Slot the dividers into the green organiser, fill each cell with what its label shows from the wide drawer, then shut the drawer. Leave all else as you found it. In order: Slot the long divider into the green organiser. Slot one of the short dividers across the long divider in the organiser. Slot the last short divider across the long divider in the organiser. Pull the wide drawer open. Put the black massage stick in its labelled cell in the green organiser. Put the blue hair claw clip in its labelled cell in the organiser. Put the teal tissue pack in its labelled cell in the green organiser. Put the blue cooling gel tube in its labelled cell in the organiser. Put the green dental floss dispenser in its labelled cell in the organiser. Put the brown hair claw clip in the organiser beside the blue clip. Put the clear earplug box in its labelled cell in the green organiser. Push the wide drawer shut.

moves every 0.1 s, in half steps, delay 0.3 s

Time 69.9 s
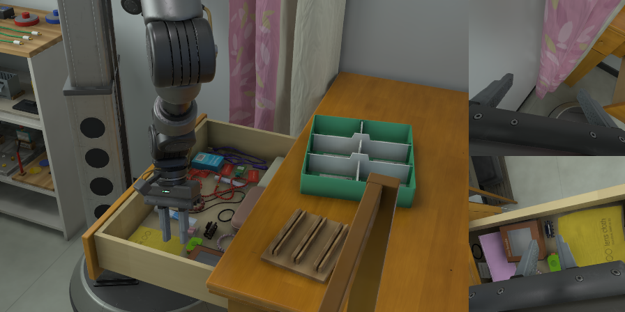C533 R467706478504595468408516535030e477589454 L464675680577564502501502400110e379578694

R483532479502506499500
R490540487502504499500
R496544495
R500540500
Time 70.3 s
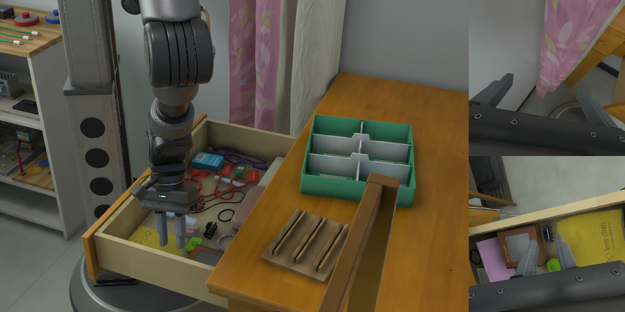C533 R465708475503595469409516537030e476589454 L464675680577564502501502400110e379578694

R506528500
R511516495
R509514496
R504520500
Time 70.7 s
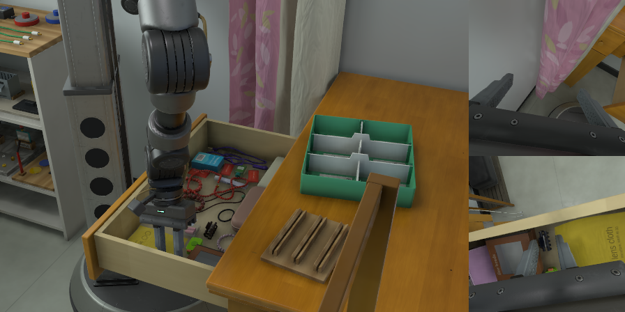C533 R464716474503595469409516539030e474594458 L464675680577564502501502400110e379578694

R498526501
R497524499
R498516501
hold
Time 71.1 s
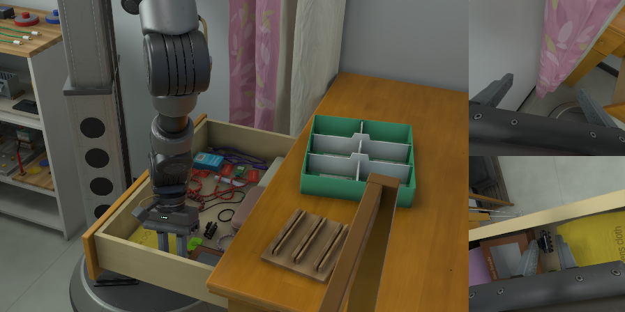C533 R465720474503595469409516539030e474596460 L464675680577564502501502400110e379578694

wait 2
R500500500500500500497
R500500500500500500496
hold
R500500500500500500497
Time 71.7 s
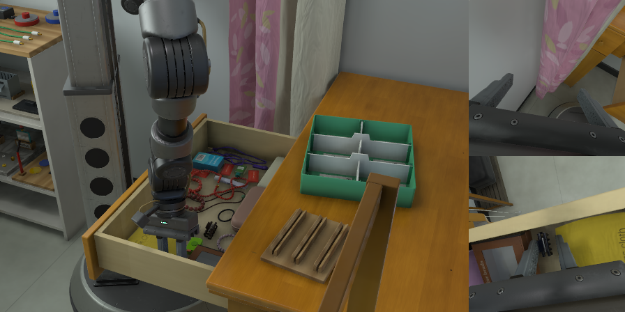C533 R465723474503595469409516539030e474598463 L464675680577564502501502400110e379578694

hold
R500500500500500500497
hold
R500500500500500500497
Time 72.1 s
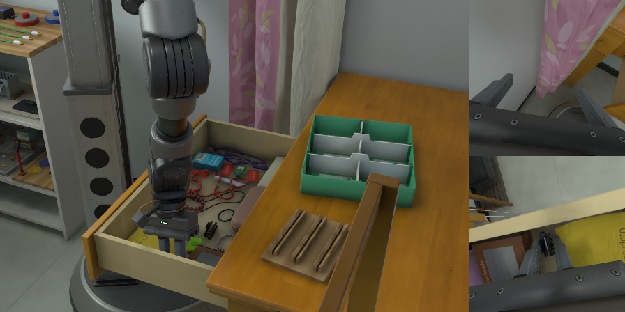C533 R465723474503595469409516539023e474598463 L464675680577564502501502400110e379578694

hold
hold
R500490500
R501472502
R500448500e512464467
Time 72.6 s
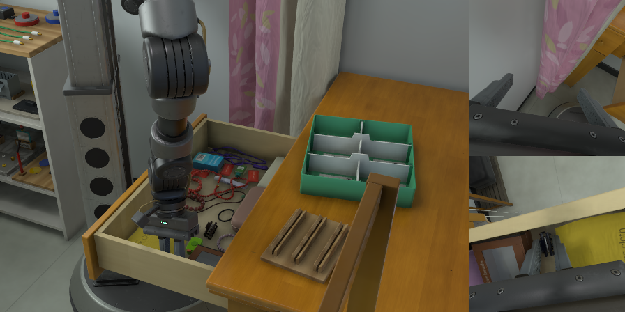C533 R465723474503595469409516539020e474598463 L464675680577564502501502400110e379578694

R500426500e513450453
R499422498e511446452
R500432500
R498454501
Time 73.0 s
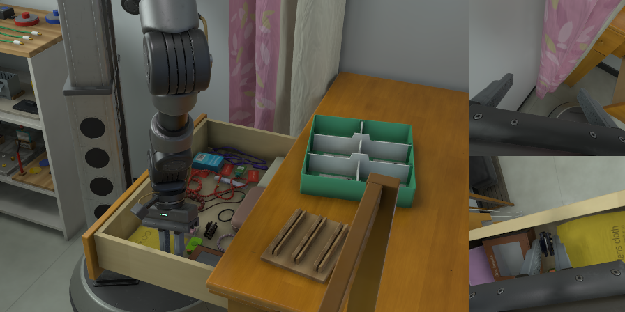C533 R465716474503595469409516539020e475595459 L464675680577564502501502400110e379578694

R500478500
hold
hold
hold
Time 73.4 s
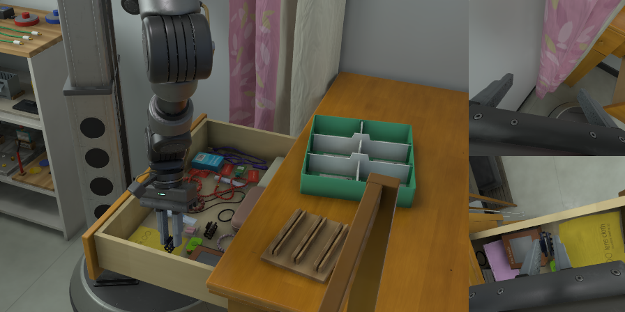C533 R465704474503595469409516539020e476586451 L464675680577564502501502400110e379578694

R511484511501492502500
R524466522501484502500
R543444536501474502500
R556432546501468502500
R564422551502462504500
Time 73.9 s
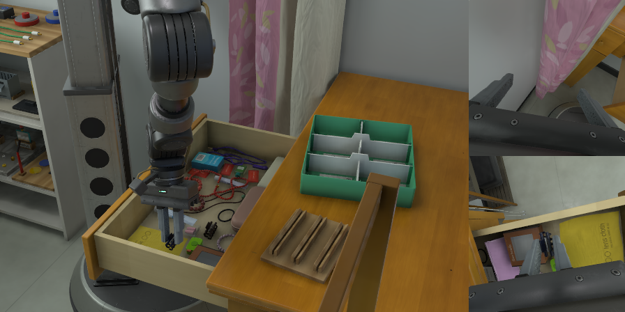C533 R466702475504595470408515536020e476585451 L464675680577564502501502400110e379578694

R568420554502460504500
R573426552500460504500
R578436552499460503500e541502516
R587448549499458503500e552514531
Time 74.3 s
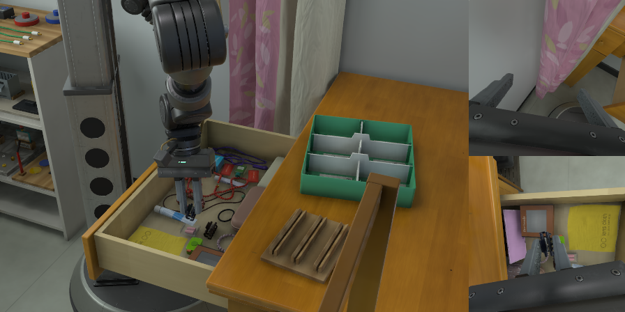C533 R477688484508596472402513514020e481580448 L464675680577564502501502400110e379578694

R594458545499458503500e562520539
R603470540497460503500e565518542
R607478540497460503500e567510542
R610488537497460503500e563498537
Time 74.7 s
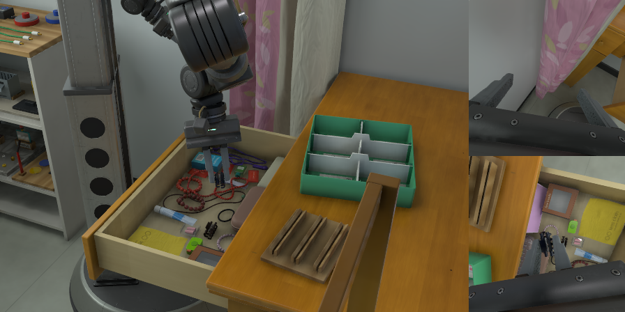C533 R492676494514596475402511487020e489578450 L464675680577564502501502400110e379578694

R612496536497460503500
R614498535499460503500
R617498536499460503500
R616498535499460503500
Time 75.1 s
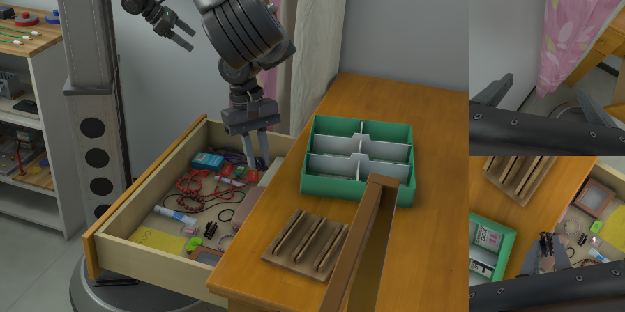C533 R513672502518596478409508460020e501580457 L464675680577564502501502400110e379578694

R617500536497460503500
R616498535496460502500
R617498536498460501500e555482540
R614498535498460501500
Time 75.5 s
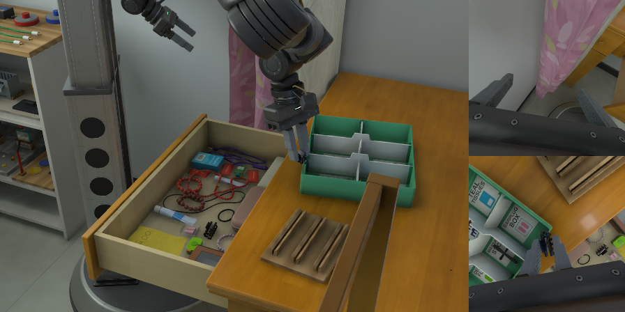C533 R536672509521596483422506437020e511578463 L464675680577564502501502400110e379578694

R615498537498460501500
R612498536498460501500
R612498536498460501500
R611496534496460502500
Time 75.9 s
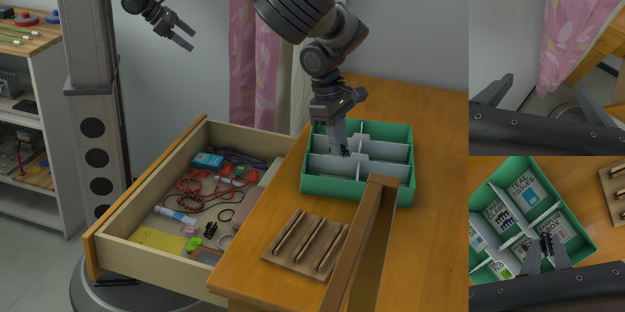C533 R559672516524596487442503418020e521575471 L464675680577564502501502400110e379578694

R606496532496462502500
R586498525497470499500
R562498520499478498500
R530498509
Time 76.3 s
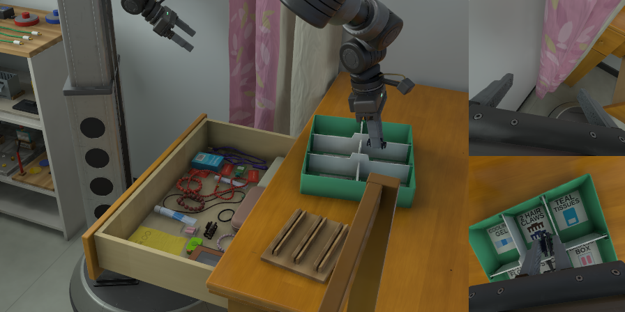C533 R580672523526596492466501406020e531573483 L464675680577564502501502400110e379578694

R510498504500496500500
hold
hold
hold
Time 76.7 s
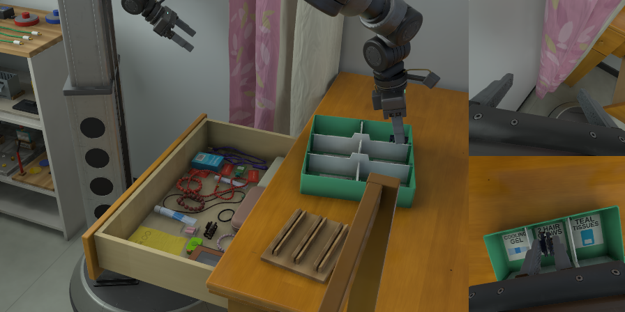C533 R591671526527596495478500402020e536571492 L464675680577564502501502400110e379578694

R503516497499500498500
R506534493
R504554494
R501562497
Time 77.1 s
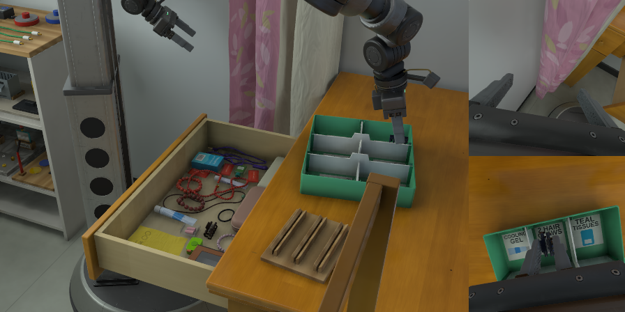C533 R591671526527596495479500402020e536571492 L464675680577564502501502400110e379578694

R500560500
R501550502
R500538500
R498530501
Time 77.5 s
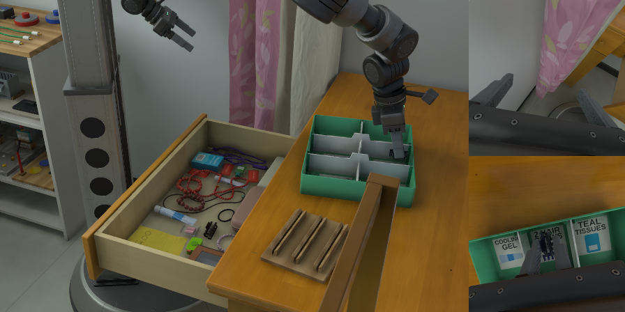C533 R592682525527596494479500402020e535576497 L464675680577564502501502400110e379578694

R500518500
hold
hold
hold
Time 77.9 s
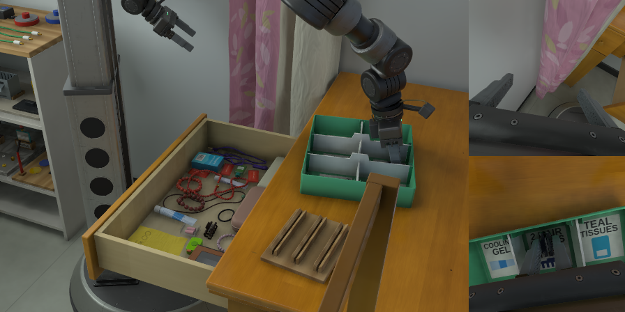C533 R592689526527596494479500402020e534581503 L464675680577564502501502400110e379578694

R499500498500500500514
hold
hold
hold
R500496500
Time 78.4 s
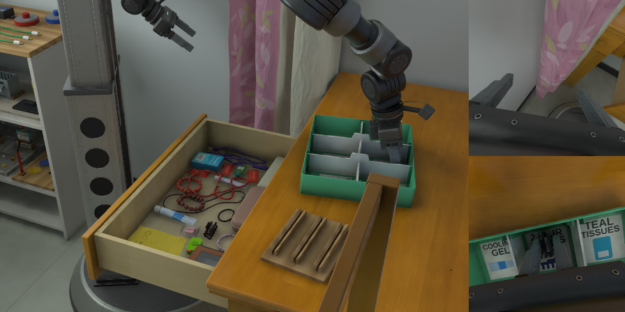C533 R592690525527596494479500402029e534582504 L464675680577564502501502400110e379578694

R500480500
R500456500
R500426500
R493406505
R464416517500502504500e509450449
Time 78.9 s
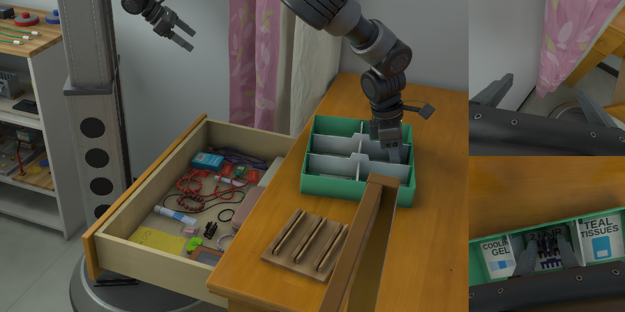C533 R592689525527596494479500402034e534581503 L464675680577564502501502400110e379578694

R429442532500502506500
R402474545501504508500
R389492550502504510500
R385502552502504510500
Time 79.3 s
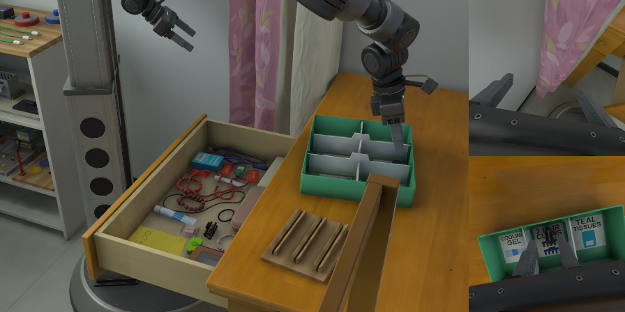C533 R590673527527596494478500402034e536572492 L464675680577564502501502400110e379578694

R386504554502502510500
R384504554502502510500
R386504554503504512500
R385504552503504512500
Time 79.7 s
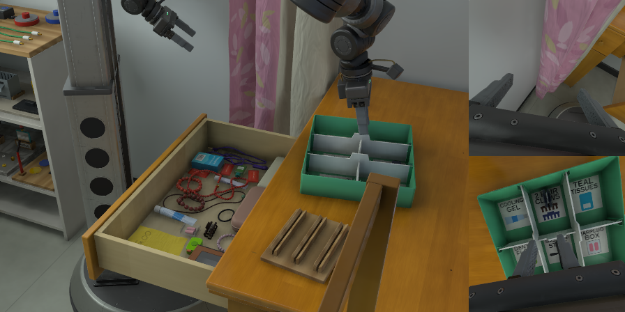C533 R570669536522597494476500403034e533573488 L464675680577564502501502400110e379578694

R386504554502504510500e495528535
R388506553502504510500e507516544
R388510553502504510500e519504557
R389518550502504510500e518506564
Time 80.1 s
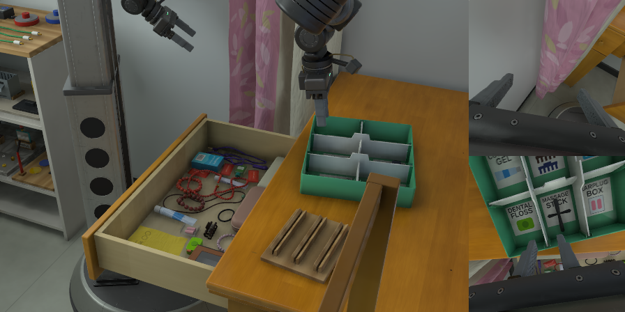C533 R547670546515599496474500403034e531580491 L464675680577564502501502400110e379578694

R389526550503504512500e505518565
R392540549503504514500e484540556
R395550550505504513500e468554548
R402560547505504511500e453562539
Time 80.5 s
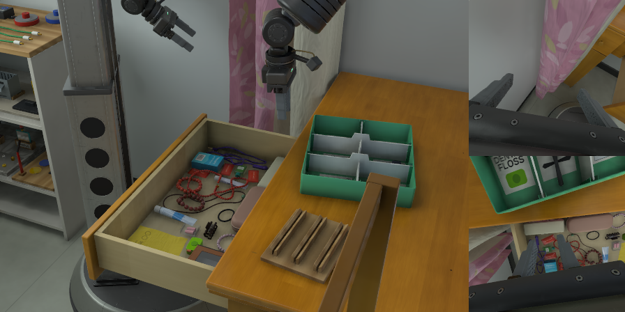C533 R525672556509600497471500404034e533582502 L464675680577564502501502400110e379578694

R406568545505504511500e440568529
R410576544503506514500
R414578542505506513500
R414576542505504513500
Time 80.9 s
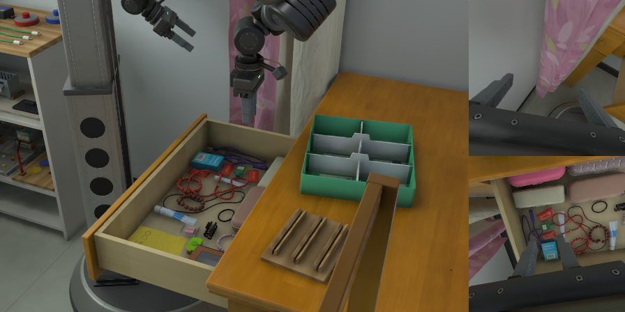C533 R504681566501600500469500405034e527591512 L464675680577564502501502400110e379578694

R420570537505504511500
R436558533504504509500
R453542523505504507500
R475522513
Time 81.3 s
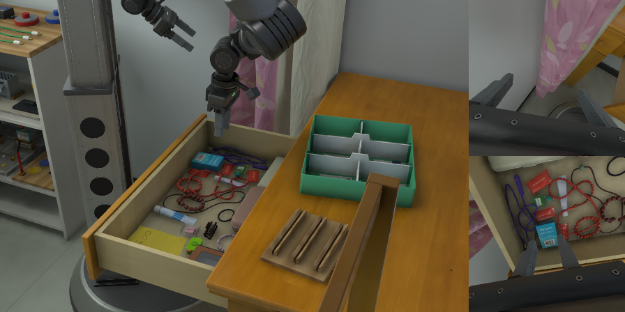C533 R487697574492600502465499406034e515603518 L464675680577564502501502400110e379578694

hold
hold
hold
R500512500498498494525
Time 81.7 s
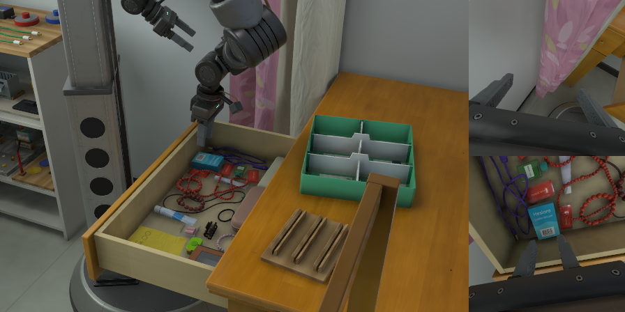C533 R477706579487599505463500407034e508609522 L464675680577564502501502400110e379578694

R500526500495498487500
R498536501493498483500
R498538501493500483500
R500544500495500487500
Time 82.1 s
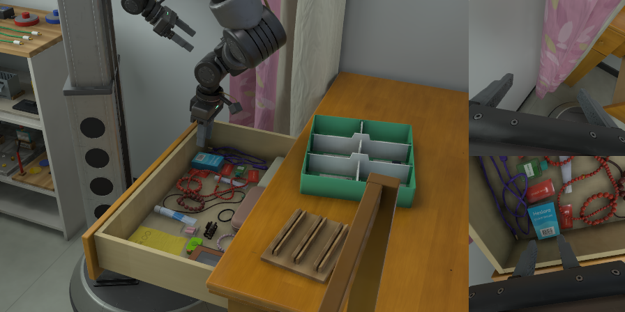C533 R477706579488599505464500407034e507609522 L464675680577564502501502400110e379578694

R500548500497500493500
R502548499
R500542500
R499528498
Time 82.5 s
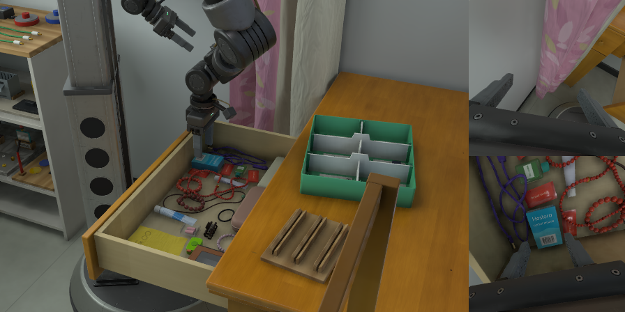C533 R476714579498600500464500407059e502612528 L464675680577564502501502400110e379578694

hold
hold
hold
R500500500500500500497
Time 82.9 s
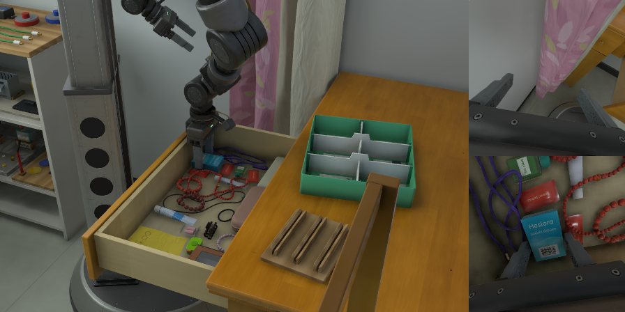C533 R477722579500600500464500407059e498613531 L464675680577564502501502400110e379578694

hold
hold
R500498500500500500497
hold
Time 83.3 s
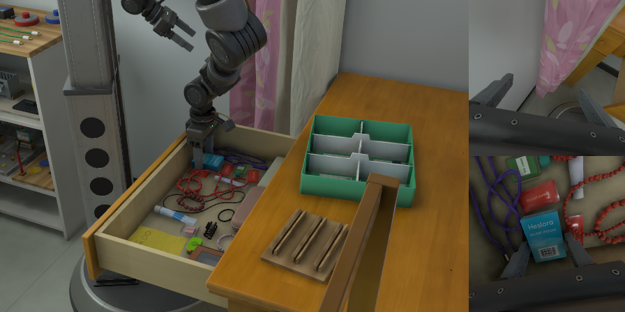C533 R477723579500600500464500407059e498613531 L464675680577564502501502400110e379578694

R500500500500500500497
hold
R500500500500500500497
hold
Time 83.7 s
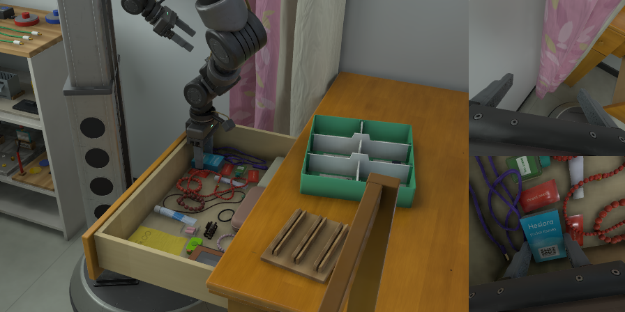C533 R476722579500600500464500407050e498613531 L464675680577564502501502400110e379578694

R500500500500500500497
R500500500
R500500500500500500497
hold
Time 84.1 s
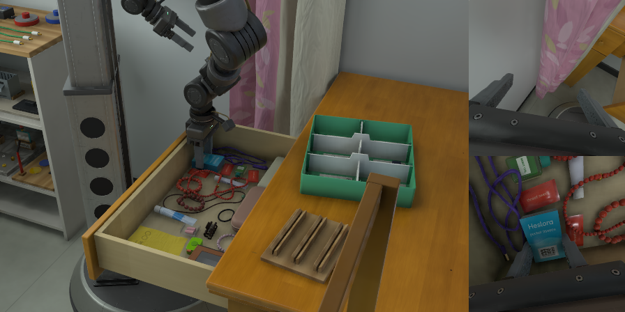C533 R476722579500600500464500407045e498613531 L464675680577564502501502400110e379578694

hold
R500490500
R502472499
R502448499e527488480
R500428500500500500503e531484476
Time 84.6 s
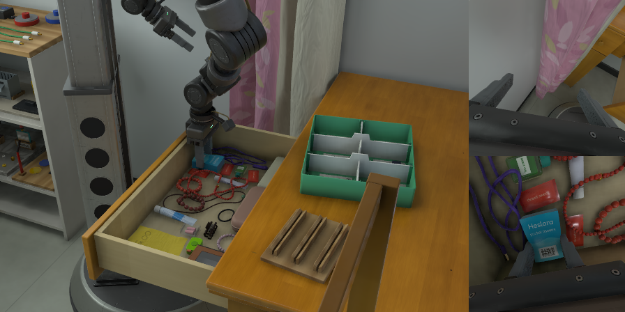C533 R476722579500600500464500407042e498613532 L464675680577564502501502400110e379578694

R500424500
R500432500
R502454499
R500476500500500500497
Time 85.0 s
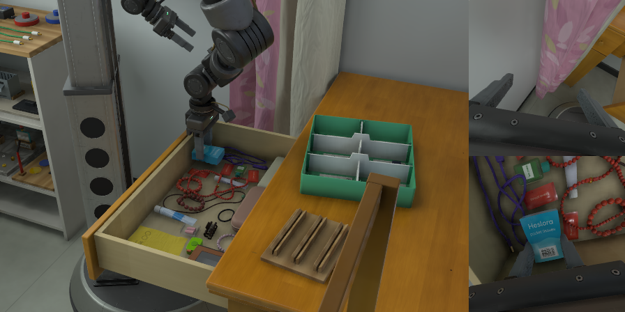C533 R476714579500600500464500407042e502611528 L464675680577564502501502400110e379578694

hold
R500500500500500500496
hold
hold
